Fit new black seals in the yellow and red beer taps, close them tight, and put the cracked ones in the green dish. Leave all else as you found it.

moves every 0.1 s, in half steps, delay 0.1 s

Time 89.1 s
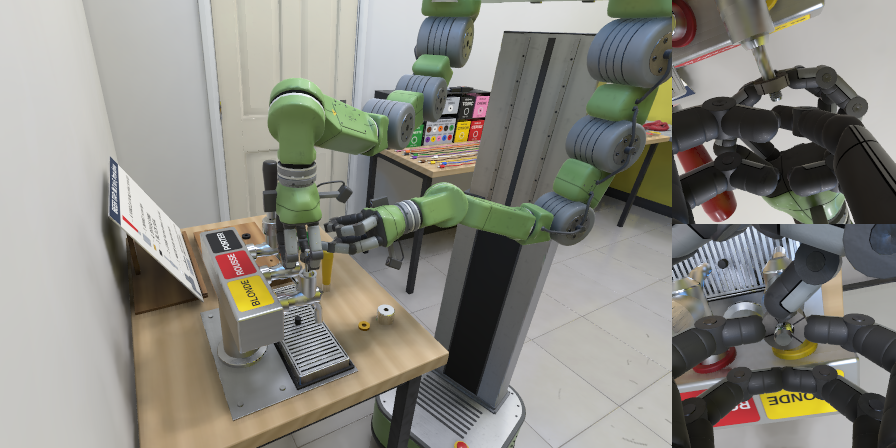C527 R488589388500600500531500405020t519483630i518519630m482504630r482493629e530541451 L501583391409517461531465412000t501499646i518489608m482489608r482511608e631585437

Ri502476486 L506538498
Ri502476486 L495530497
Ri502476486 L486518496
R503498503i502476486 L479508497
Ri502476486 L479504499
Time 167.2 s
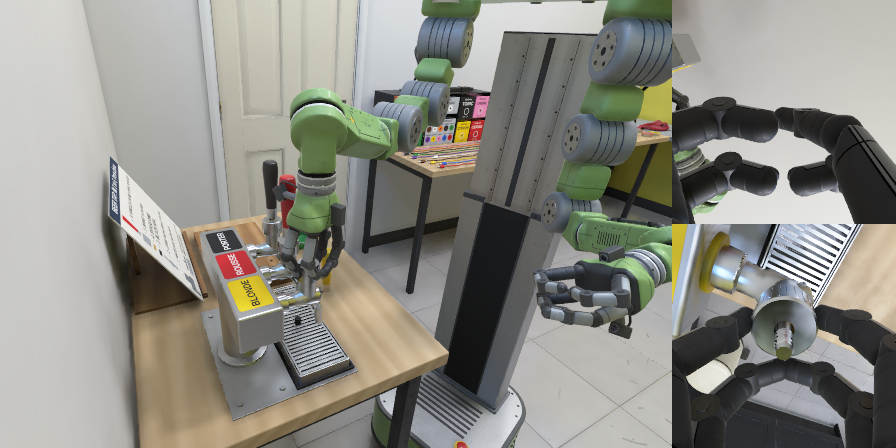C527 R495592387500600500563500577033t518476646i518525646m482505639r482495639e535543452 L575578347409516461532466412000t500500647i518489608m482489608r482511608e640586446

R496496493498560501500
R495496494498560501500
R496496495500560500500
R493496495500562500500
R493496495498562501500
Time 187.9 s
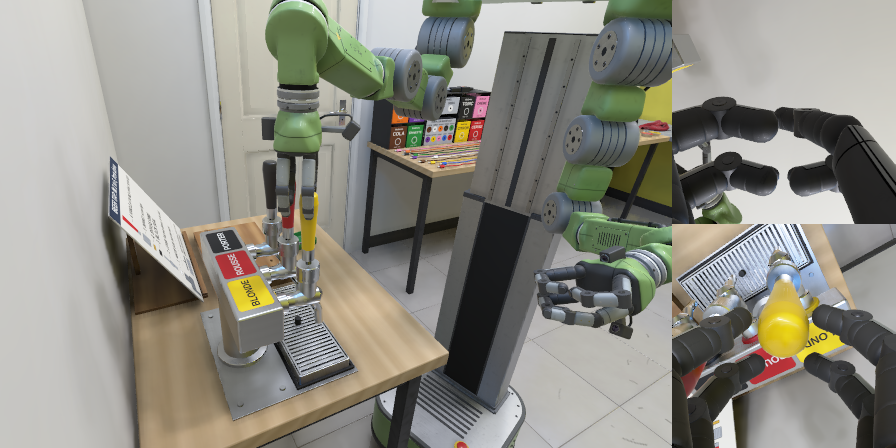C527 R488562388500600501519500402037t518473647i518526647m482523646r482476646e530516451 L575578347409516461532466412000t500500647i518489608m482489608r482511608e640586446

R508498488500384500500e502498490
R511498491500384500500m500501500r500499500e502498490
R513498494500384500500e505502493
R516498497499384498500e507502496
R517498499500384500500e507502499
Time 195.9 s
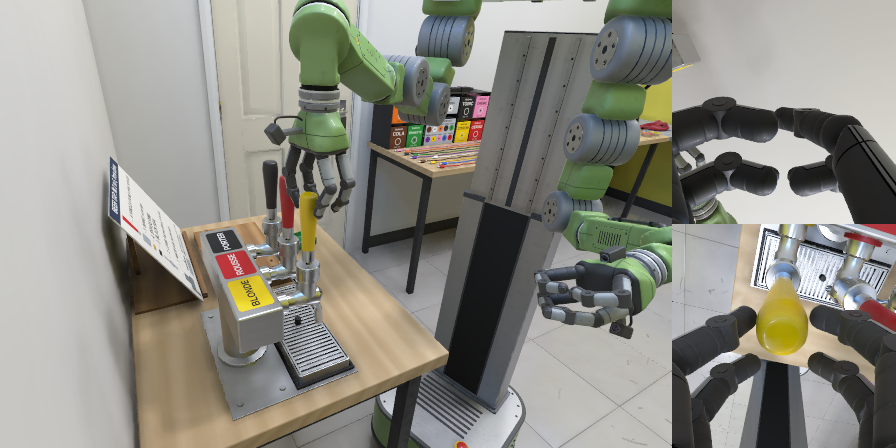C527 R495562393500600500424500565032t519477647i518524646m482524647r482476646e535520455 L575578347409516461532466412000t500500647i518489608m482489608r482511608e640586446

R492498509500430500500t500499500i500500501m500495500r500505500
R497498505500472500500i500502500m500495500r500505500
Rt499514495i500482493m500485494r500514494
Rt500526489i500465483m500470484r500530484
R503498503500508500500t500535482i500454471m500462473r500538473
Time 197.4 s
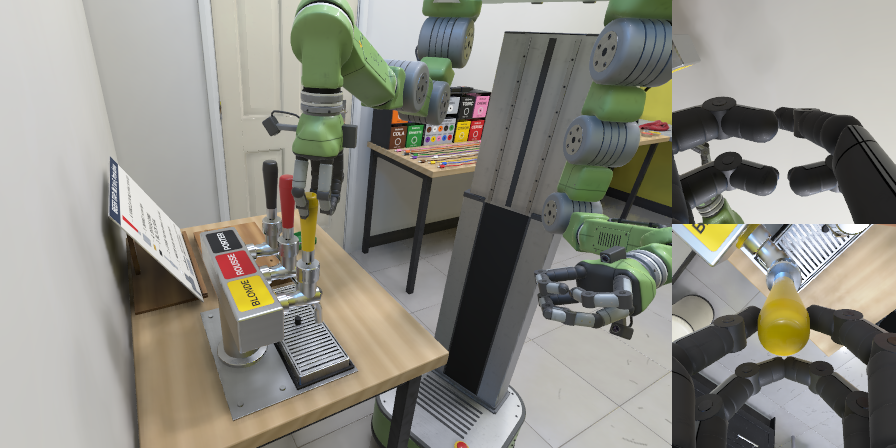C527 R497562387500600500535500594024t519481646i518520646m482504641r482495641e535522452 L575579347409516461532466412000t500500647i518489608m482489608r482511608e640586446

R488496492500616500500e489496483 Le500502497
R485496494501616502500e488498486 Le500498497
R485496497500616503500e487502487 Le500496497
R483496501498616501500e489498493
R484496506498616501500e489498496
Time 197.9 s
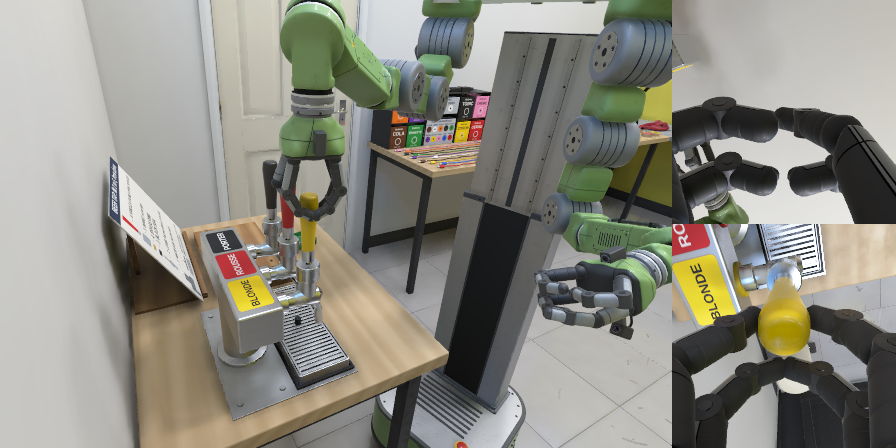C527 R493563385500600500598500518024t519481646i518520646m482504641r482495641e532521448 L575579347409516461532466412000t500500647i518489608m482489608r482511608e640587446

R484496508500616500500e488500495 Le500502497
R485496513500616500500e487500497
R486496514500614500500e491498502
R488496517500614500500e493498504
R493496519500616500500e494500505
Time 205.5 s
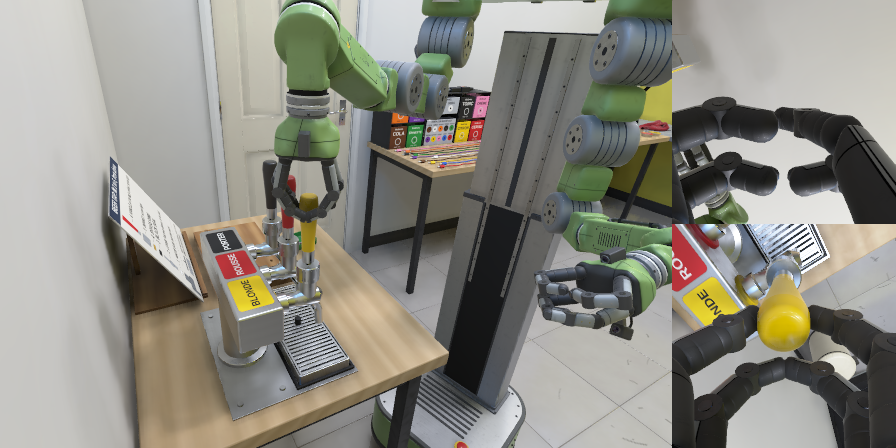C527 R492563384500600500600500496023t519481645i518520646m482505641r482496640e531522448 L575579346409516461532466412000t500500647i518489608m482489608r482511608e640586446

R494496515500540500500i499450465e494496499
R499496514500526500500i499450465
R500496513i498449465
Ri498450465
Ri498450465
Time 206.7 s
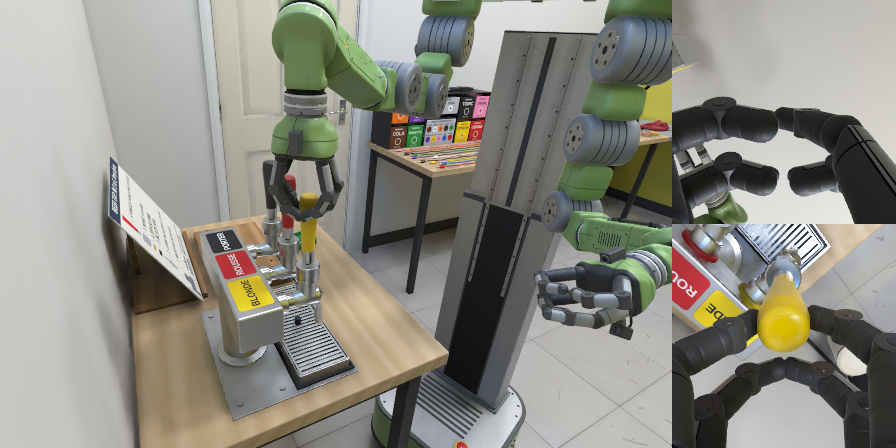C527 R491563384500600499597500477023t517481645i518520646m482505641r482496641e531522448 L575579347409516461532466412000t500500647i518489608m482489608r482511608e640586446

R500496513503504500500t500499500i500501500m500502500r500498500
Rt500499500i500501500m500502500r500498500
R501498507t500498500i500501500m500502500r500498500
Rt501493500i500505499m500511502r500489502
Rt501490500i500509499m500519504r500481504
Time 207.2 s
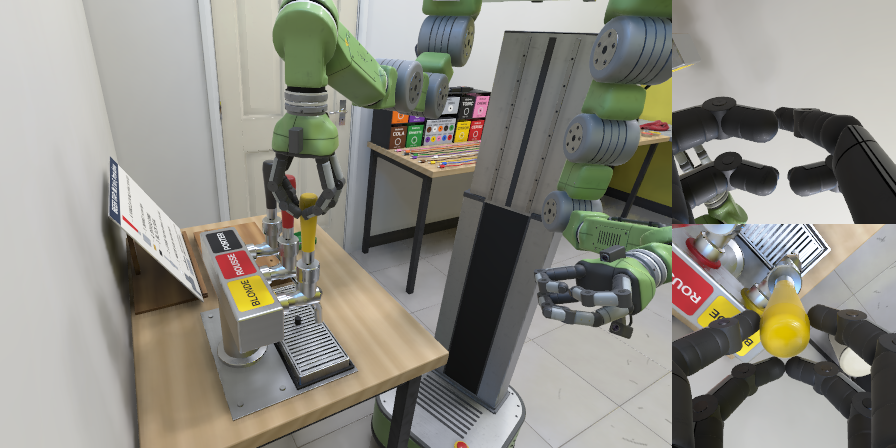C527 R491562386500600500597500475030t516477646i518523647m482508642r482492641e531521448 L575578347409516461532466412000t500500647i518489608m482489608r482511608e640586446

Rt502493500i500507500m500518504r500481504
Rt501498501m500512503r500487503
Rm500507501r500493501
hold
Rr500498501
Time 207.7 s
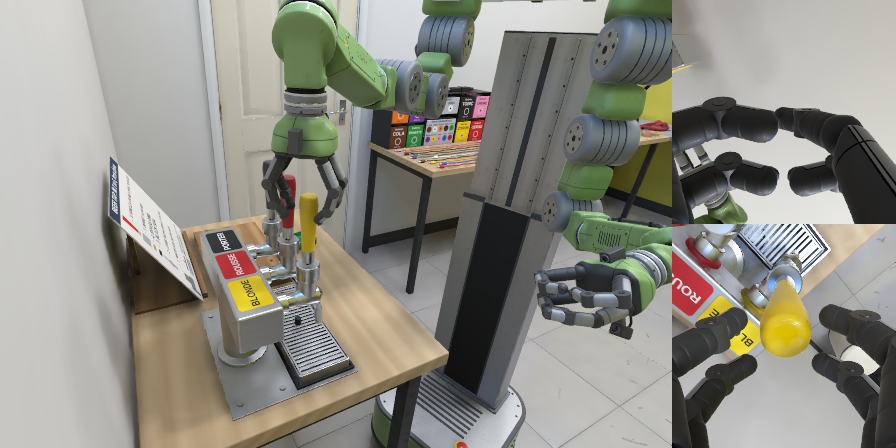C527 R491562385500600501597500475046t518469647i518531647m482529646r482471646e531521448 L575579347409516461532466412000t500500647i518489608m482489608r482511608e640586446

hold
R501494504
R500484503
R500470503
R501456504e497456500 Le500500497
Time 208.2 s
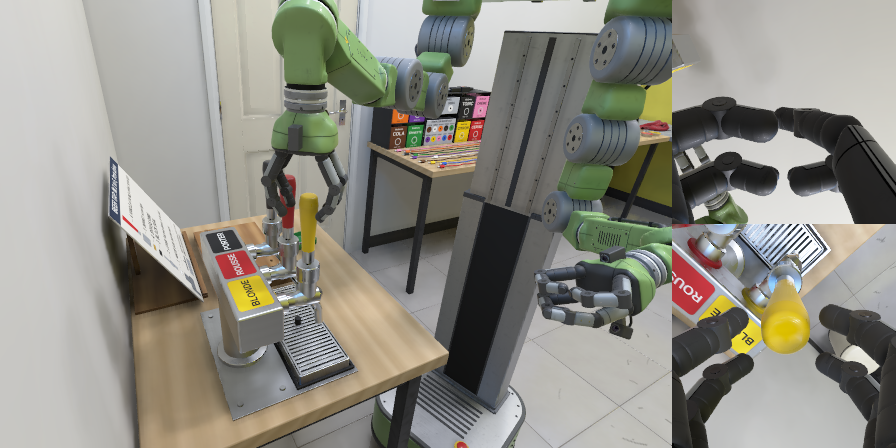C527 R491561386500600501597500475046t518469647i518531647m482531646r482469647e531520448 L575579347409516461532466412000t500500647i518489608m482489608r482511608e640586446

R499446506500510500500
R495448509500538500500
R489456515500570500500
R484464524500594500500e487484506
R478470534500604500500e487488513
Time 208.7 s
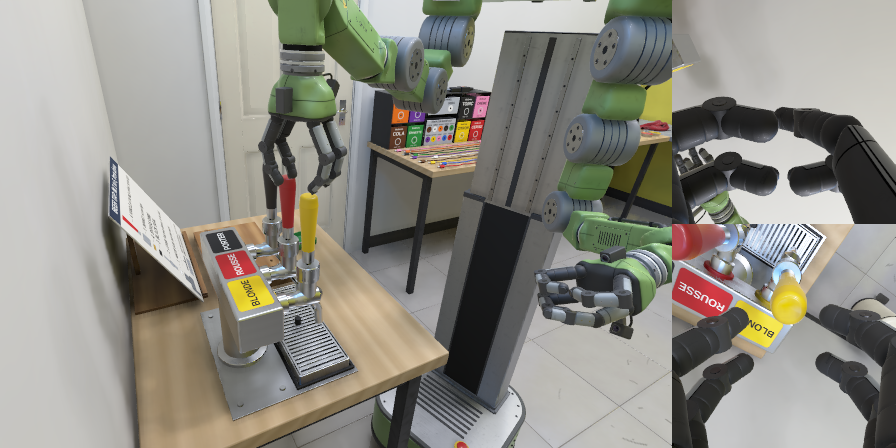C527 R489548388500600500577500437046t518469647i518531647m482531646r482469647e529511449 L575579347409516461532466412000t500500647i518489608m482489608r482511608e640585446

R478476542500610500500e490488522 Le500498497
R478482549500610500500e491496526
R480488554500610500500e494496531 Le500504497
R481496555500610500500e496500532
R487502553500612500500e498504533
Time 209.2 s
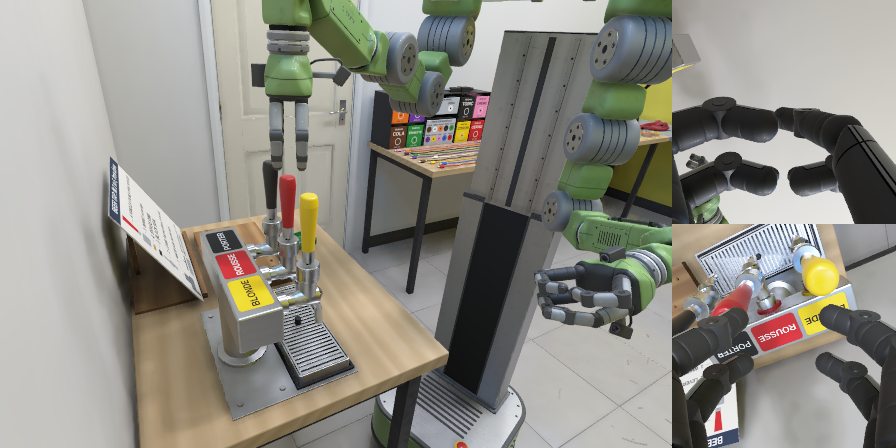C527 R484544398500600500500500400046t518470647i518531647m482531646r482469647e528509454 L575579347409516461532466412000t500500647i518489608m482489608r482511608e640585446

R488508551500612500500e500508531
R494514549502610499500e506512532
R497516547502608499500e506514529
R499516540500602500500e508514525
R500516534500592500500e507514520
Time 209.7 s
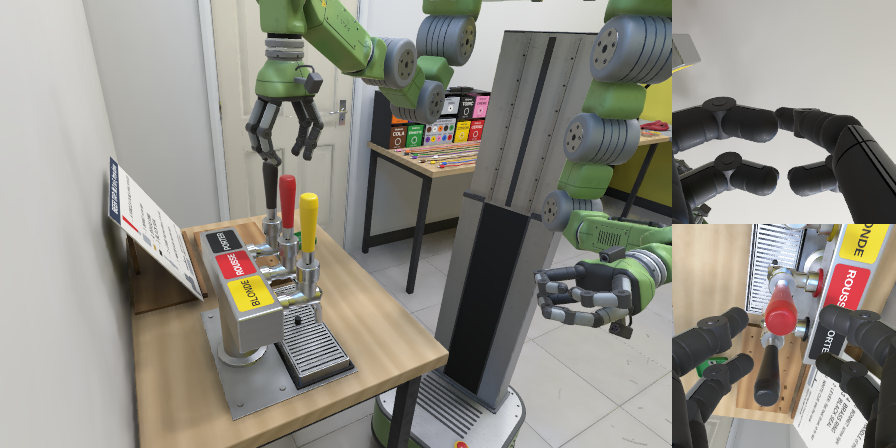C527 R481547410500600500417500444046t518470647i518531647m482531646r482469647e529512463 L575579347409516461532466412000t500500647i518489608m482489608r482511608e640585446

R502514527502578499500e506512516
R504512520502560499500e503510510
R503506513501542502500
R502504509501526502500
R501500504500512500500
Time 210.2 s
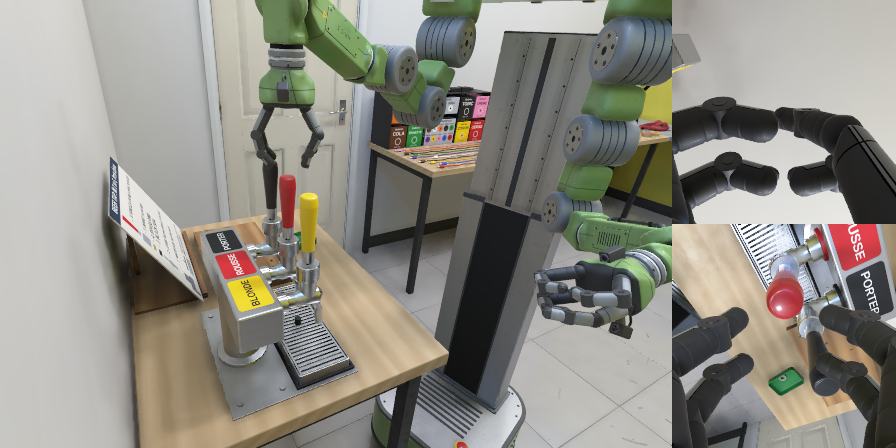C527 R481550415500600500400500497046t518470647i518531647m482531646r482469647e531515468 L575578347409516461532466412000t500500647i518489608m482489608r482511608e640586446

hold
hold
R503508503500512500500i500499500r500501500
R504518502500524500500
R504526502500522500500
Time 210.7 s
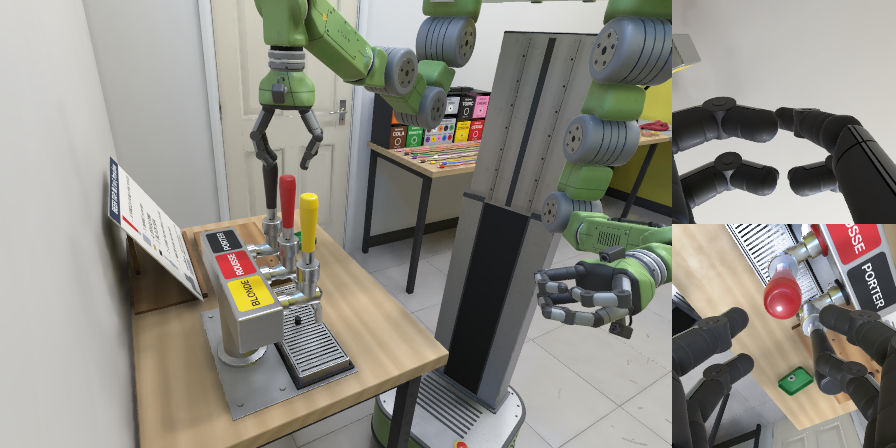C527 R481552415500600500400500505045t518470647i518531647m482531646r482470647e531516468 L575578347409516461532466412000t500500647i518489608m482489608r482511608e640586446

R504530502500514500500
R503536503
R503534503t500504500i500497500m500498501r500504500
R501528504t500509500i500492500m500492501r500509500
R500520503t500513500i500488500m500488500r500513500
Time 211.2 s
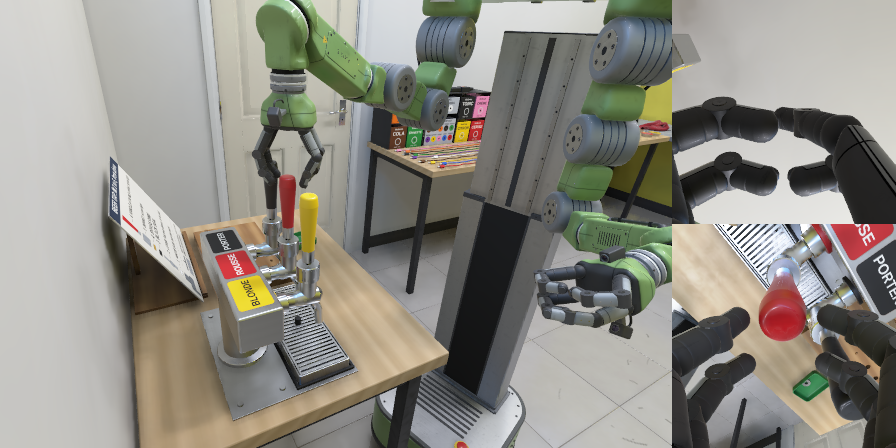C527 R482560415500600500401500514041t518472647i518529647m482530647r482472647e531524468 L575578347409516461532466412000t500500647i518489608m482489608r482511608e640586446

Rt500512500i500488500m500487500r500512500
R501502502t500500499i500495500m500494500r500506500
Ri500500499m500494500r500504500
R500502503t501518493i500478491m500482492r500519491
R498500501500492500500t501533486i500460479m500464479r500537478
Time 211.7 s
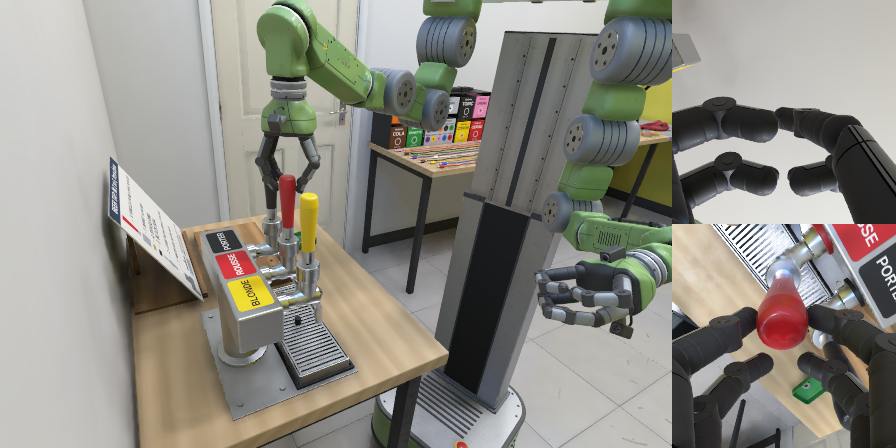C527 R482562415500600500401500514028t518477647i518521647m482516647r482485647e531527468 L575578347409516461532466412000t500500647i518489608m482489608r482511608e640586446

R493500501500452500500t500542476i500449465m500457466r500544465e497486500 Le499498498
R485500497498406501500m500465472r500535472
R481500493498382501500m500465473
R483498488500376500500t500538477m500466474r500533473
R486498486500374500500e489480491
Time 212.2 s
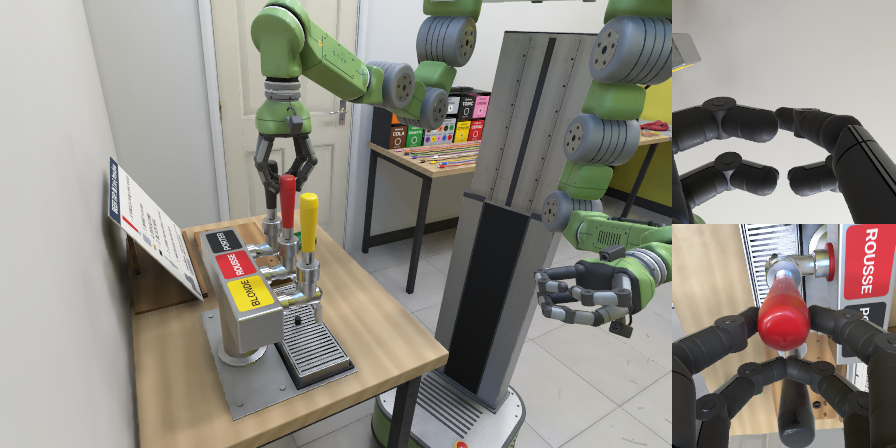C527 R479563415500600500412500452023t518481646i518520646m482506642r482497641e530524468 L575578347409516461532466412000t500500647i518489608m482489608r482511608e640586446

R489498483500374500500e490488488
R496498483498376501500e493494488
R500498482498376501500e494496487
R505498481500376500500e496498485
R509498482500376500500e497500487
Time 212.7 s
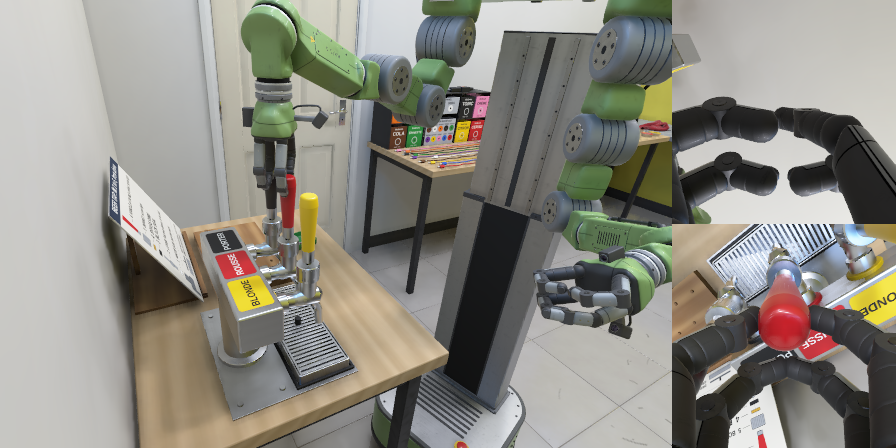C527 R476563410500600500503500400023t519481646i518520646m482506642r482497641e528520465 L575579347409516461532466412000t500500647i518489608m482489608r482511608e640586446

R513498484499376498500e501502489
R515498487499374498500e502502490
R519498492500374500500e506498495
R520498496500376500500e510498497
R521498501500376500500e510502499
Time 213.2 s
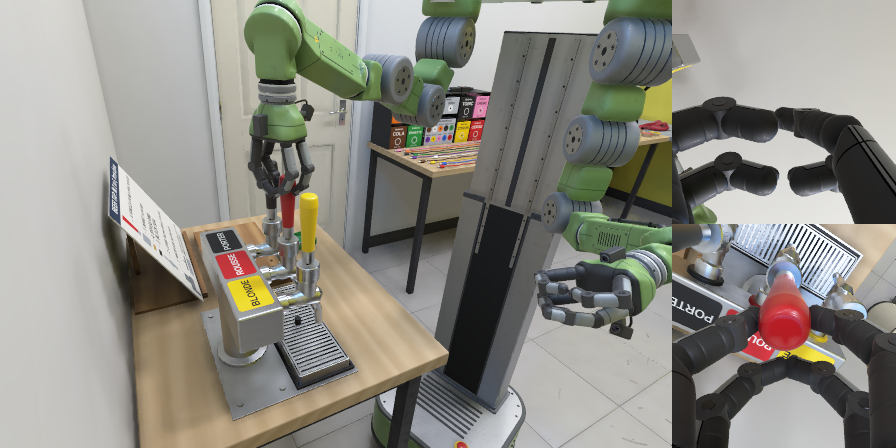C527 R479562406500600500590500457023t519481646i518520646m482506642r482497641e528520462 L575578347409516461532466412000t500500647i518489608m482489608r482511608e640586446

R522498505500376500500e510506502
R520498509500376500500e511506507
R517498514500376500500i501449464m500465473r500534473e509506508
R515498518500376500500e508506509
R509498521500376500500e509504511
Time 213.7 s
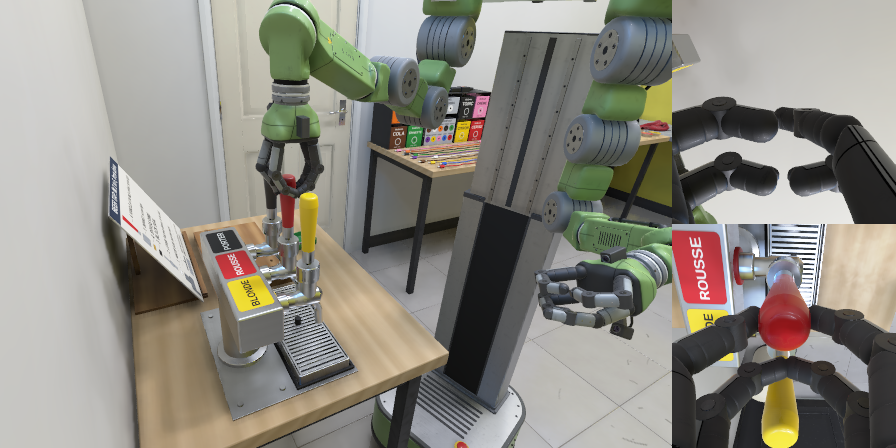C527 R485562406500600500573500569023t519481646i518520646m482506642r482497641e532521464 L576579347409516461532466412000t500500647i518489608m482489608r482511608e640586446

R506498523500374500500e506502510
R502498524500374500500e505502512
R496498524500376500500e502504512
R492498525500376500500t500530485i501458476m500472481r500527481e499502508
R487498522500376500500t500511496i500484495m500489495r500510495e496500508
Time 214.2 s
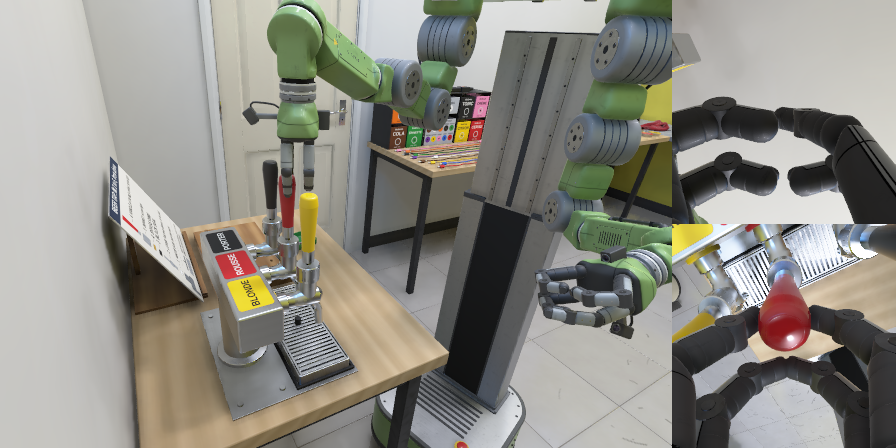C527 R486562412501600500472500596023t519481646i518520646m482506642r482497641e533522468 L576578347409516461532466412000t500500647i518489608m482489608r482511608e640586446

R486498517500390500500t500499500i500500501m500500501r500500501e497496505
R492500506501470502500t500499500i500501500m500501500r500499500e497502500
R501500494501556502500t500499499i500501499m500501499r500499499
R504500486500604500500t500500499i500502499m500501499r500499499
R506498485498616501500t500496500i500505500m500507501r500493501e496510485
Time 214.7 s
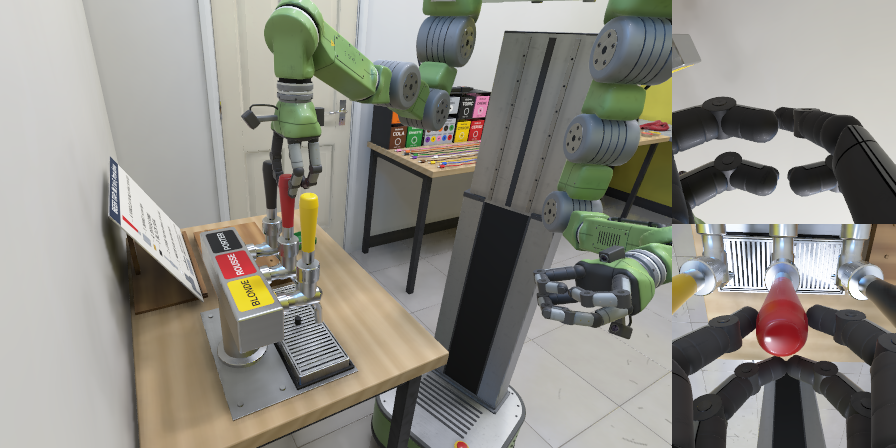C527 R485562412500600501457500590029t518477647i518522646m482508642r482494642e533523468 L575579347409516461532466412000t500500647i518489608m482489608r482511608e640586446

R504498486498616501500t500495500i500505500m500512503r500486503e498500488
R503496487500616500500t500497500m500513503r500485503e494494487
R498498488500616500500t500501500i500500501m500510502r500488503e490494485
R493500488500616500500t500501500i500498500m500506501r500493502e490496485
R488498489500616500500i500498500m500504501r500496501e490496488
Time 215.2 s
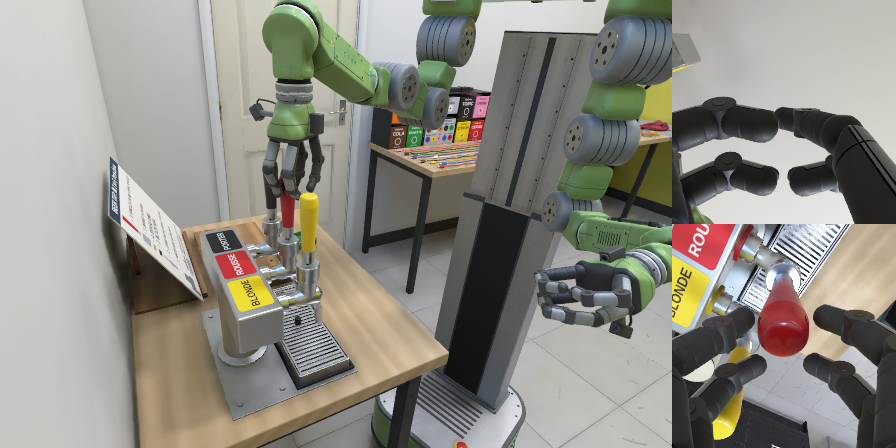C527 R485562408500600500556500583037t518474646i518527647m482522645r482478646e532524465 L575578347409516461532466412000t500500647i518489608m482489608r482511608e640586446

R487498490500616500500e487500487 Le500500497
R485498494500616500500e487500490
R484498500500616500500e489498493
R484500506500616500500r500499500e489496496
R485498507501616502500e490498498
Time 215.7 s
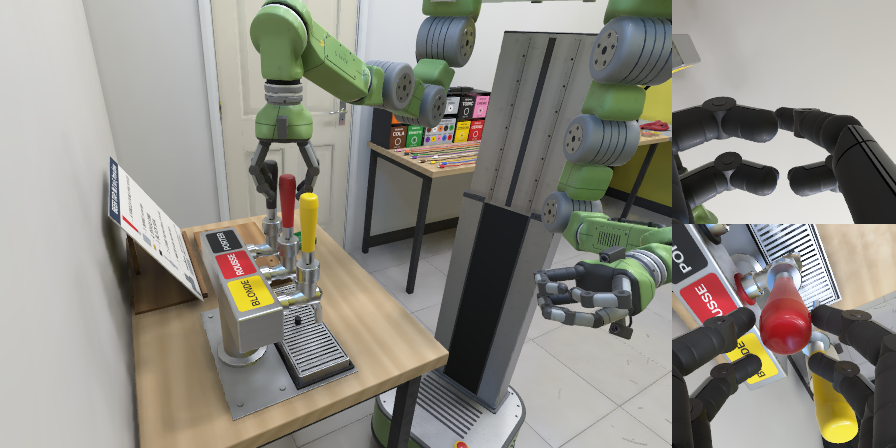C527 R481562406501600500600499495035t518474646i518526647m482525646r482475646e529523462 L575579347409516461532466412000t500500647i518489608m482489608r482511608e640586446

R485500510500616500500e489504499
R486498512498614501500e493502504
R489498515500614500500e495500507
R493498519500616500500e496500508
R495498519500616500500e499502508
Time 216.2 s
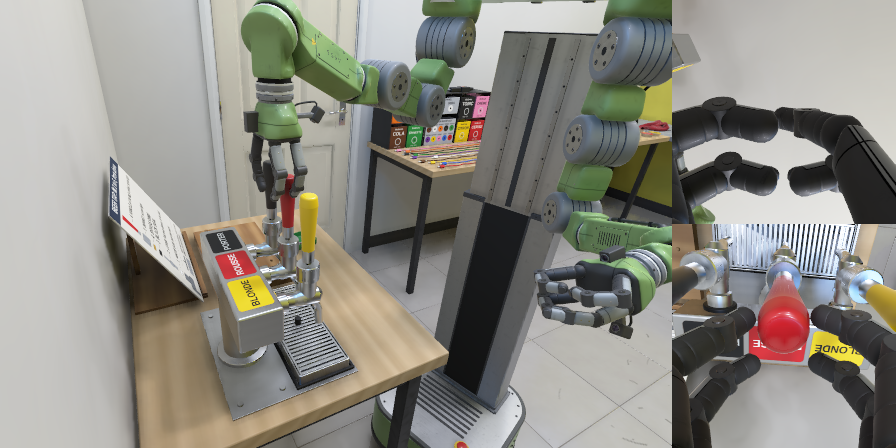C527 R477562408500600500547500412035t518474646i518526647m482525646r482475646e527523463 L575578347409516461532466412000t500500647i518489608m482489608r482511608e640586446

R499498521500616500500e501502510
R504500520500616500500e502504509
R505498519500616500500e505504509
R510498518500616500500e506504508
R513498515500616500500e506506508
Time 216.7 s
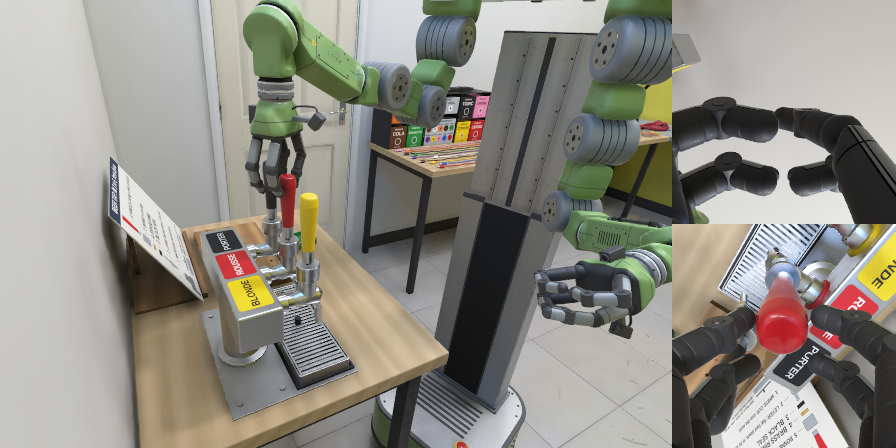C527 R477562413500600500449500414035t518474646i518526647m482525646r482475646e528524466 L575578347409516461532466412000t500500647i518489608m482489608r482511608e640586446

R516500513500614500500e508508506
R517500512500614500500t500502500i500497500m500498500r500502500e509508505
R519498507500616500500t500508500i500492500m500492500r500508500e506514501 Le499500496
R518498503500608500500t500504500i500498500m500498500r500502500e504514499
R511500501500570500500t500509497i500486496m500486496r500514496
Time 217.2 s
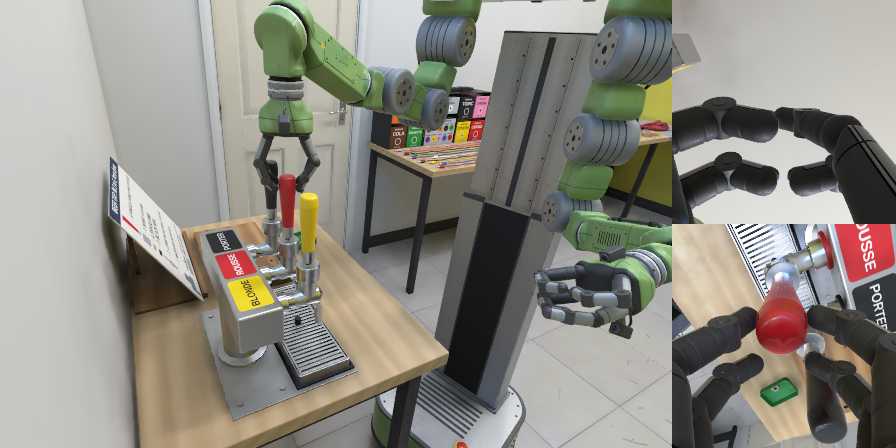C527 R481562415500600500400500500028t518478647i518522647m482521646r482478646e530526468 L575578347409516461532466412000t500500647i518489608m482489608r482511608e640586446

R504498502500528500500t500522490i500467484m500469485r500531485
Rt500534481i500453469m500456471r500544471
Rt500535479i500453467m500467475
Rt501538478i500451466m500468477r500532477
Rm500469478r500532478
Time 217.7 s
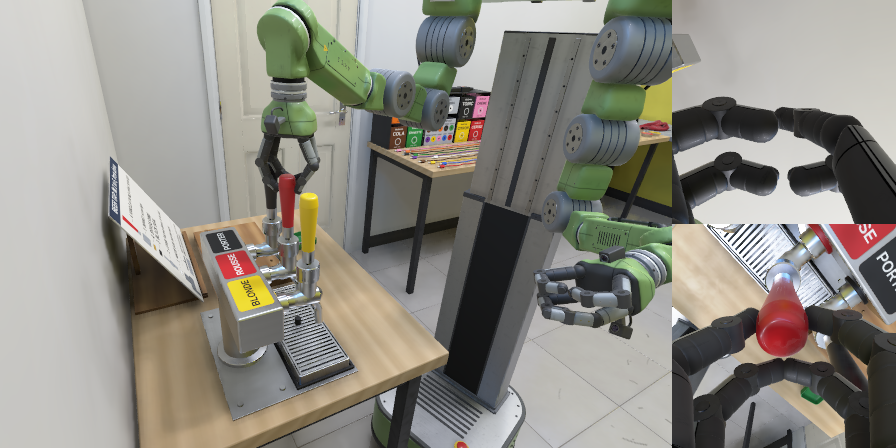C527 R482563415500600500402500521023t518480645i518519646m482504639r482495639e531528468 L575578347409516461532466412000t500500647i518489608m482489608r482511608e640586446

R497496503500474500500t500535481i500453469m500471481r500530481
R488496502500432500500t500534482i500454471m500472481r500528481
R484496500500398500500t500533483i500455472m500472482r500527482
R483496498499386498500i500456473m500473482
R485496494499384498500t500532484m500474483r500526483
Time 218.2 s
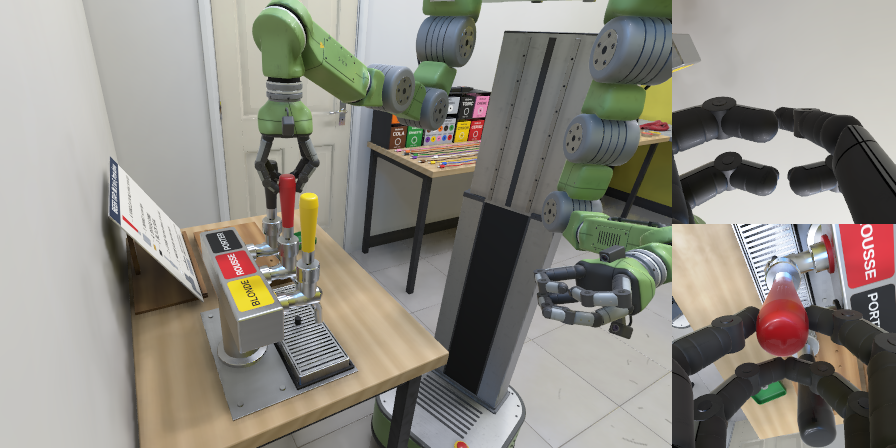C527 R479563414500600501408501460024t519480646i518519646m482505641r482495641e530524467 L575578347409516461532466412000t500500647i518489608m482489608r482511608e640586446

R488496492498386501500i500457474
R491496489498384501500e492486491
R493496488497384500500e490492488
R496496485499386498500t499531484i500458475m500475484r500525484e491494486
R498496486500386500500e494492487
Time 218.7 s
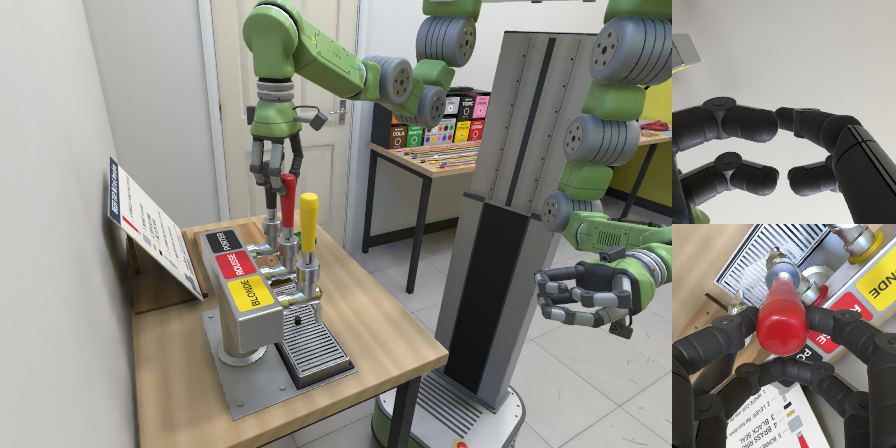C527 R477563411500600500477500403024t519480646i518519646m482505641r482495641e528521466 L575579347409516461532466412000t500500647i518489608m482489608r482511608e640586446

R503496485500384500500e497494487
R507496486500384500500e498496488
R508496488500384500500e501500492
R512496490500384500500e504500492
R515496493499384498500e505498496
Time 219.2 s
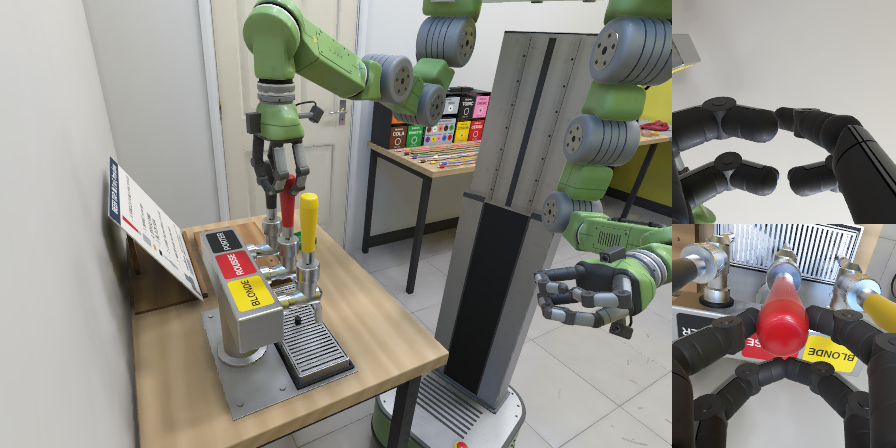C527 R478562407500600500571500430024t518480646i518520646m482505641r482495641e528520463 L575579347409516461532466412000t500500647i518489608m482489608r482511608e640586446

R515496496499384498500e507498499
R517496499500384500500e508500501
R518496503500384500500e510504502
R518496506500384500500e508504504
R516496510500384500500e511502507
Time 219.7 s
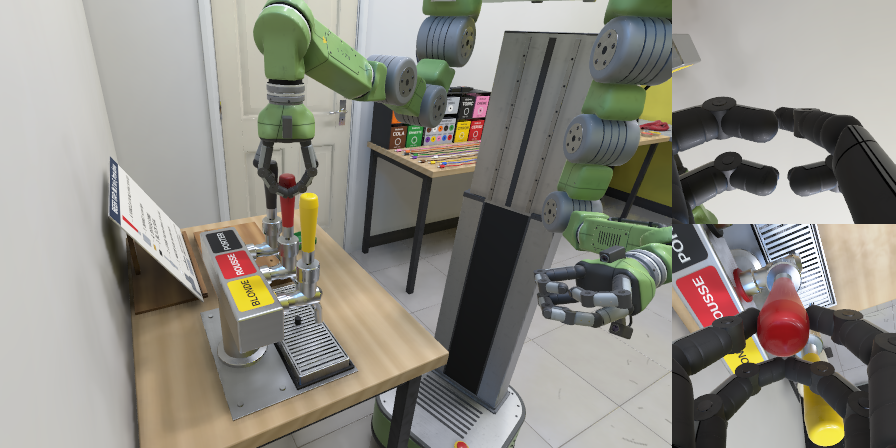C527 R482562406500600500597500525024t518480646i518520646m482505641r482495641e530520463 L575579347409516461532466412000t500500647i518489608m482489608r482511608e640586446

R514496514500384500500e509502508
R513496515500384500500e508502509
R510496518500384500500e508504509
R505496519500384500500e506504510
R501496520500384500500e503500510
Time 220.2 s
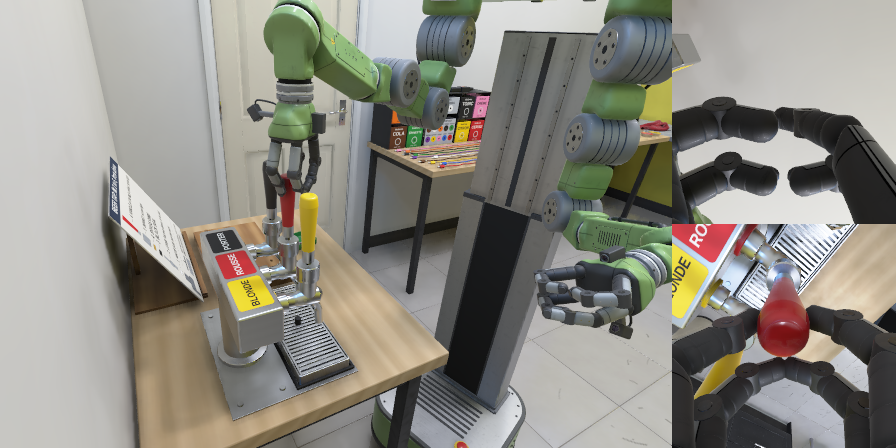C527 R485562409500600500529500596024t518480646i518520646m482505641r482495641e533522465 L575579347409516461532466412000t500500647i518489608m482489608r482511608e640586446

R498496520498384501500e501500510
R495496519498384501500t501516494i500476490m500486493r500513493e501498510
R493496519500384500500t501500500i500499500m500499500r500501500e499494508 Le500500500
R495496512500434500500t500499500i500501500m500501500r500499500e497496503
R502498499500520500500t499499500i500501500m500501500r500499500
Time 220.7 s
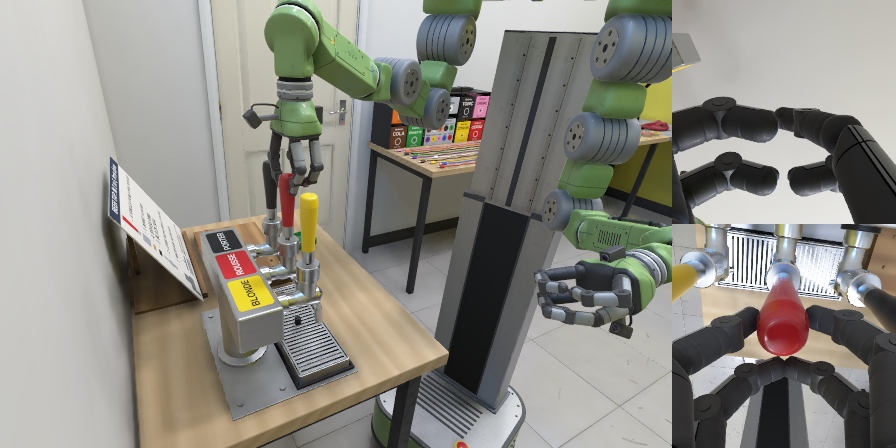C527 R485562413500600500435500576027t518478646i518521646m482506642r482494642e533522468 L575578347409516461532466412000t500500647i518489608m482489608r482511608e640585446

R507498489500588500500t499499499i500501499m500501499r500499499
R508498485500612500500t500499500i500502500m500502500r500498500
R507498486500616500500t500497500i500503500m500503500r500497500e494508484
R503500487500616500500t500499500i500503500r500498500e496498485
R498498486500616500500m500504501r500496501e493494485
